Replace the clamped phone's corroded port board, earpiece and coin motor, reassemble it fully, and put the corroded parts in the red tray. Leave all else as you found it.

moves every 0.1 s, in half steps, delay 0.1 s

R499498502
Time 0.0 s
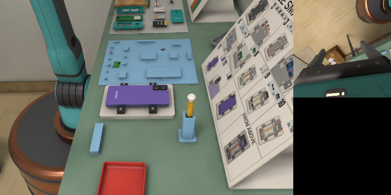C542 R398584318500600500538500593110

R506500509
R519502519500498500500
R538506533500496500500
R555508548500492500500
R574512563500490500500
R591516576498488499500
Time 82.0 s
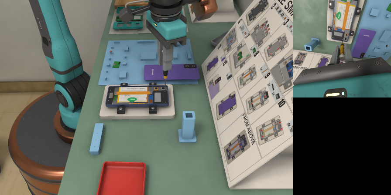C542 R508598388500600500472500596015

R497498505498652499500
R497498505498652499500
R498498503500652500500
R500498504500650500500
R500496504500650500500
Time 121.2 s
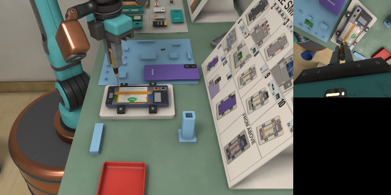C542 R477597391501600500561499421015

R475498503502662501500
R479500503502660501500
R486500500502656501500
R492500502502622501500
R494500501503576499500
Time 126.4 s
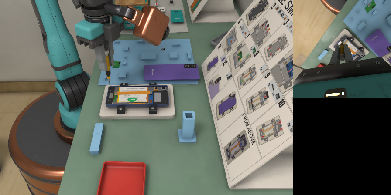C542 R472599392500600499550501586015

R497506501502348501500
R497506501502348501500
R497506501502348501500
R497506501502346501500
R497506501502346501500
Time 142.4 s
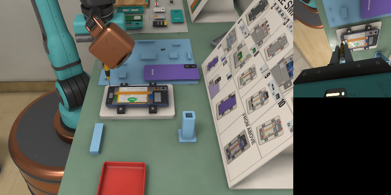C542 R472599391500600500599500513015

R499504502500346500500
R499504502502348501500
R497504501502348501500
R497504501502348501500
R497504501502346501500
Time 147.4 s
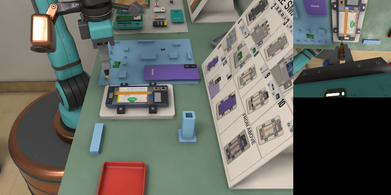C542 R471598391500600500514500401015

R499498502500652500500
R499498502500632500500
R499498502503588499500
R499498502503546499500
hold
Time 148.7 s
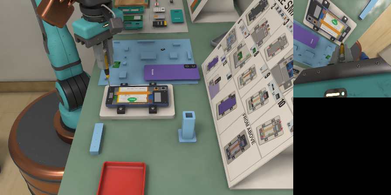C542 R471598392500600501431501427015

R500506500498438499500
R500504500498394499500
R500504500500366500500
R500504500500352500500
R500504500500350500500
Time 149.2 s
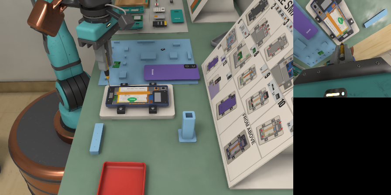C542 R471599391500600500467500406015

R499504502498348499500
R499504502498348499500
R499504502498346499500
R499504502500346500500
R499504502500346500500
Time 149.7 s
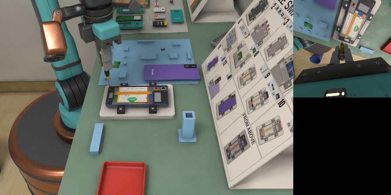C542 R471599391500600500562500421015

R499504502500346500500
R499504502500348500500
R499504502500348500500
R499504502500348500500
R498504503503346499500
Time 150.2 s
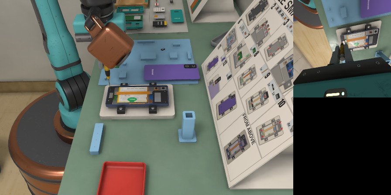C542 R472599391500600499599500511015

R498504503503346499500
R498504503502346501500
R499504502502348501500
R499504502502348501500
R497504501502348501500
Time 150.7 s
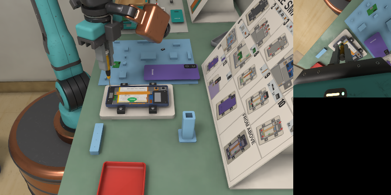C542 R472599392500600499543501590015

R496504502502346501500
R496504502502346501500
R496504502502346501500
R497504501502346501500
R497504501502348501500
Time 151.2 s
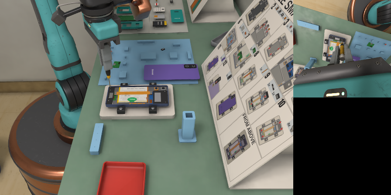C542 R472599392500600499446501584015

R497504501502348501500
R497502501499348502500
R497502501499350502500
R497502501499382502500
hold
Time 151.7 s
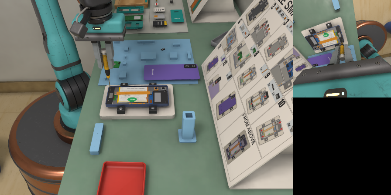C542 R471599392501600500400501499015

hold
hold
hold
hold
R498498499
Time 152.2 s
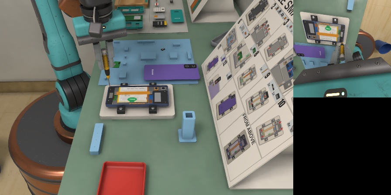C542 R471599392501600500405501469015

R498494499500506500500
R498492499500544500500
R497492501500588500500
R499494502500624500500
R499498502500642500500
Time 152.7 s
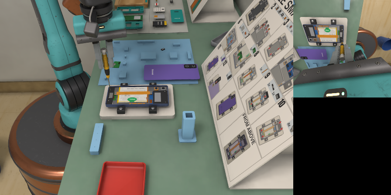C542 R471598391500600500401500485015

R499498502501648498500
R497498501501650498500
R497498501501652498500
R497498501500652500500
R499498502500652500500
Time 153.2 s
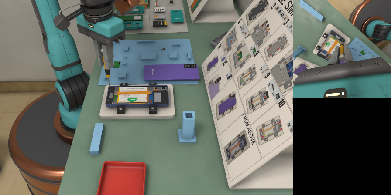C542 R471598391500600500432500573015

R499498502498652499500
R499498502498652499500
R499498502498652499500
R499498502498652499500
R499498502500652500500
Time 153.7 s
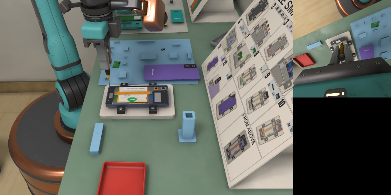C542 R472598391500600500526500596015

R497498501500652500500
R497498501500650500500
R497498501500650500500
R499498502499652502500
R499498502499652502500
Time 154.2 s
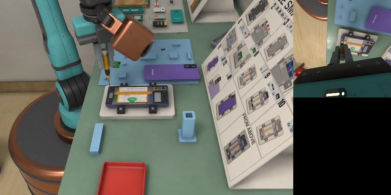C542 R472598391501600501596499529015

R500498500499652502500
R497498501500652500500
R497498501500652500500
R497498501500652500500
R499498502502652501500
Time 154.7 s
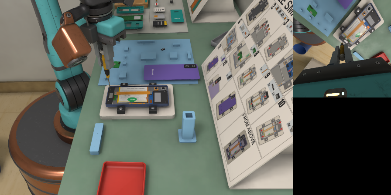C542 R472598391501600500575499434015

R499498502502652501500
R499498502502652501500
R497498501502652501500
R498498499500650500500
R498498499500630500500
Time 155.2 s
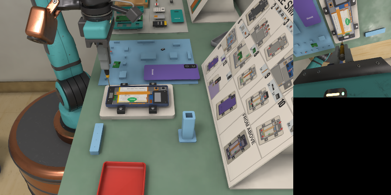C542 R471598392500600500484500401015

R497498501500588500500
R499498502
R499498502501518498500
hold
hold
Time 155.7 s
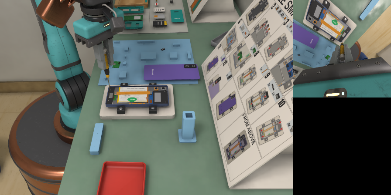C542 R472598391500600500432500427015

hold
R497500501
hold
R497504501
R497506501500492500500
R499506502500454500500
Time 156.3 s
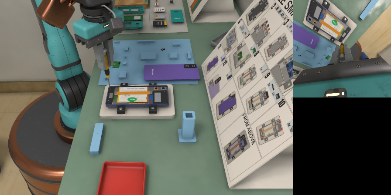C542 R471599391500600500431500427015

R499504502500410500500
R499502502500374500500
R499502502500358500500
R499502502500350500500
R499502502498348499500
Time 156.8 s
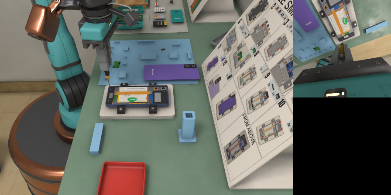C542 R472599391500600500488500401015

R499502502498348499500
R499502502498348499500
R499502502500348500500
R499502502500346500500
R499502502500346500500
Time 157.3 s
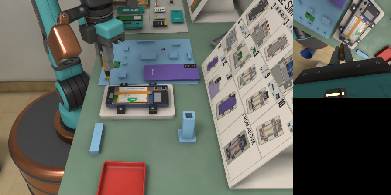C542 R472599391500600500578500437015

R496502502500346500500
R496502502500348500500
R496502502501348498500
R497502501501348498500
R497502501500346500500
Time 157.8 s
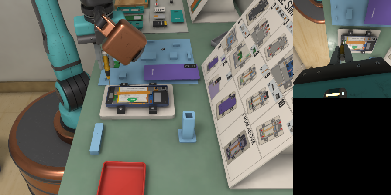C542 R472599392500600500594500533015

R497502501500346500500
R497502501500346500500
R497502501502348501500
R497502501502348501500
R497502501502348501500
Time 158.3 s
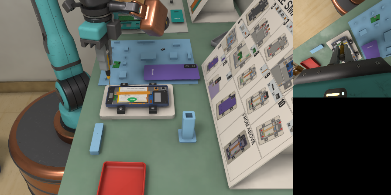C542 R472599392500600499522501598015

R497502501502346501500
R497502501502346501500
R497502501500346500500
R497502501500348500500
R498502499499348502500
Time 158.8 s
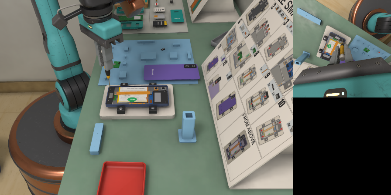C542 R471599392501600500429501570015

R498502499499348502500
R498502499499348502500
R498502499499368502500
R498502499499410502500
R497502501499452502500
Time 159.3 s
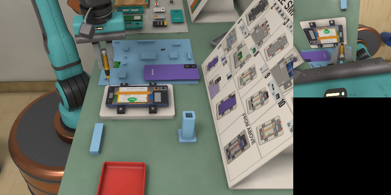C542 R471599391501600500402501481015

hold
R497502501
hold
hold
R498496499
R498490499500508500500
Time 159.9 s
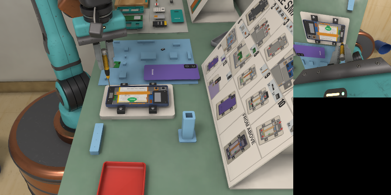C542 R471599391501600500405501468015

R498490499500546500500
R497490501500592500500
R498492499500628500500
R498494496500646500500
R499496494500652500500
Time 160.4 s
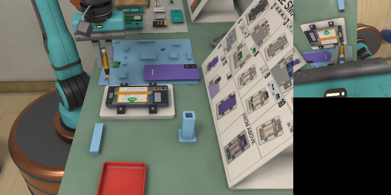C542 R471598391500600500400500504015

R497496493501656498500
R497496493501656498500
R498496492499656497500
R496496491498656499500
R497496489498658499500
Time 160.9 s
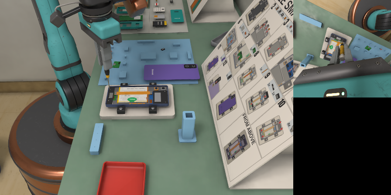C542 R471597390500600501451499587015

R497496489500658500500
R499496487500658500500
R499496487500656500500
R499496487499656502500
R497498489499656502500
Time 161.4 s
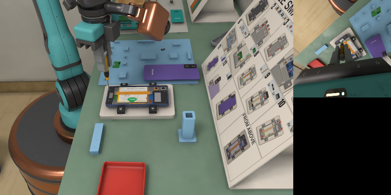C542 R471597387500600501552499586015

R497498489499656502500
R499498487499656502500
R499498487500656500500
R499498487500656500500
R497498489500656500500
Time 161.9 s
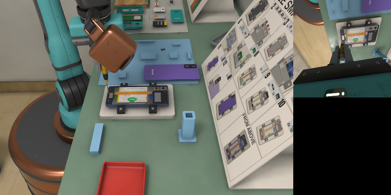C542 R471597385500600501600500499015

R499498490499656502500
R499500490499658502500
R499500490501658503500
R498500492502658501500
R500500493502656501500
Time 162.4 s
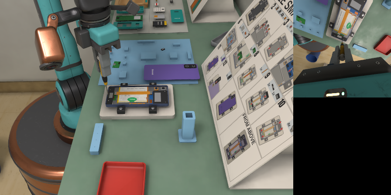C542 R471597382500600500549500413015

R499500494500656500500
R499500497500656500500
R499500497500648500500
R498500499501610498500
hold
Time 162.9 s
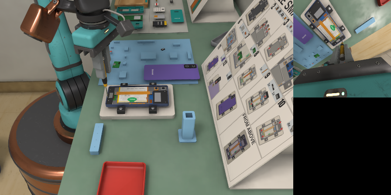C542 R471597381500600499450500414015

R497498501501528498500
hold
hold
R499498502
hold
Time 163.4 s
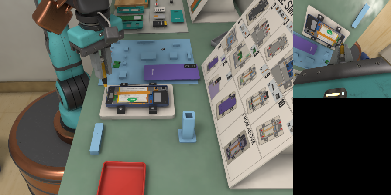C542 R471597381501600500427500431015

hold
hold
R500502500
R500506500
R500510500
R499512502
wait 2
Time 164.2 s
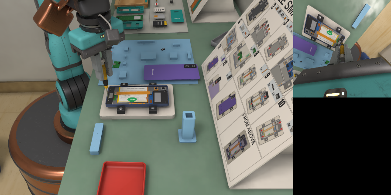C542 R472599381501600500427500431015

hold
hold
R499504502501454503500
R499506502499410502500
R499506502500370500500
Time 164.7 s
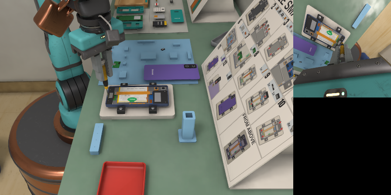C542 R472599381500600500429500429015

R497506501500356500500
R497506501500350500500
R499506502500348500500
R498506503500346500500
R498506503498346499500
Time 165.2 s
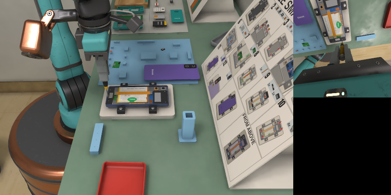C542 R472599381500600501512501401015

R496506502498346499500
R496506502498346499500
R497506501500348500500
R497506501500348500500
R497506501500348500500
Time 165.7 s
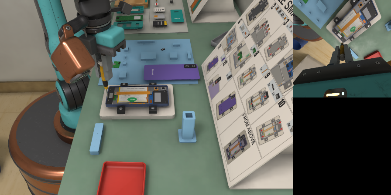C542 R471599381500600500591500458015

R497506501501346498500
R497506501501346498500
R497506501501346498500
R497506501500346500500
R497506501500346500500
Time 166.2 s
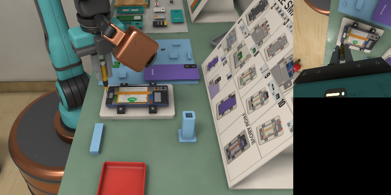C542 R471599381500600500584500555015

R497506501502346501500
R498506499502348501500
R498506499502348501500
R498506499502348501500
R499506502502346501500
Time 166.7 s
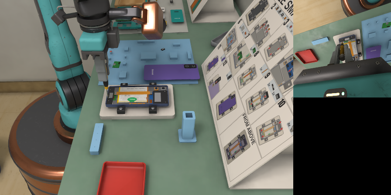C542 R471599381500600499498501600015

R499506502502346501500
R499506502502346501500
R499506502502348501500
R499506502502348501500
R499506502502348501500
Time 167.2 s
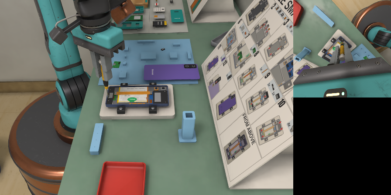C542 R471599381500600500414501551015

R499506502501366503500
R499506502499408502500
hold
R497506501500482500500
hold
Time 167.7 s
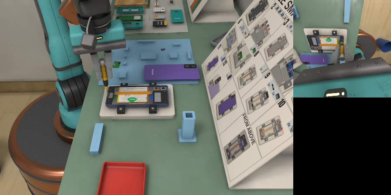C542 R471599381500600500403500476015

hold
hold
R499498502
R499492502500506500500
R499490502500544500500
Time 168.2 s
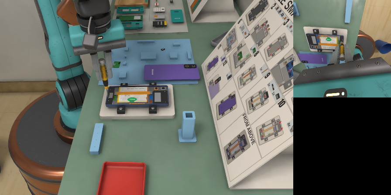C542 R471599381500600500403500474015

R497492501500588500500
R497494501500626500500
R497496501500642500500
R499498502500648500500
R499498502500650500500
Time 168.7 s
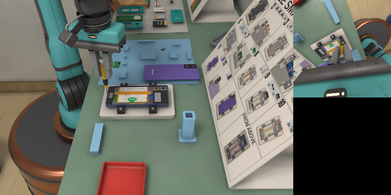C542 R471598381500600500407500537015

R499498502501652498500
R497498501499652497500
R497498501498652499500
R496498502498652499500
R499498502500652500500
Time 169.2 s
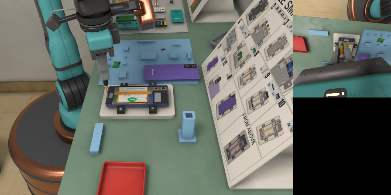C542 R471598381500600500482500598015

R499498502498652499500
R499498502500650500500
R499498502499650502500
R499498502500652500500
R499498502499652502500
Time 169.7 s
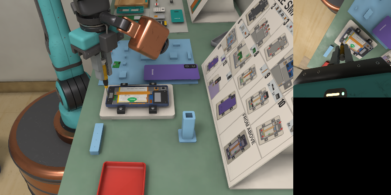C542 R471598381500600501573500568015

R499496502497652501500
R498496503499652502500
R499498502499652502500
R499498502500652500500
R499498502500652500500
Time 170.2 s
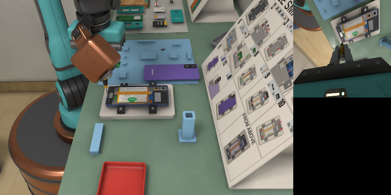C542 R471598381500600500596500473015

R499498502500652500500
R497498501500652500500
R497498501500652500500
R497498501502650501500
R499498502502650501500
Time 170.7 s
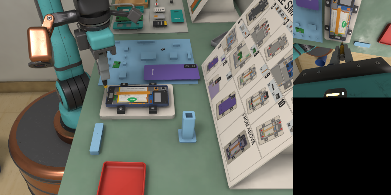C542 R471598381501600500528500404015

R500498500502650501500
R500498500500652500500
R499498502500632500500
R499498502500590500500
hold
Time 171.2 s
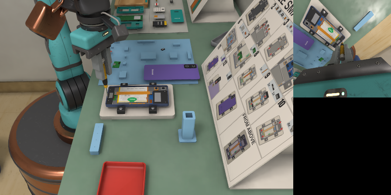C542 R471598381500600499437500422015

hold
hold
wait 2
R499500502
R499502502
R499506502
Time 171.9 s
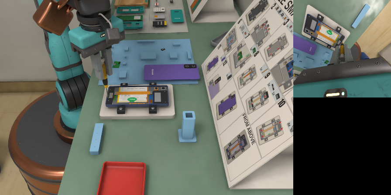C542 R471598381500600500428500431015

R497510501500492500500
R497508501500454500500
R499506502500412500500
R499504502500374500500
R499504502500356500500
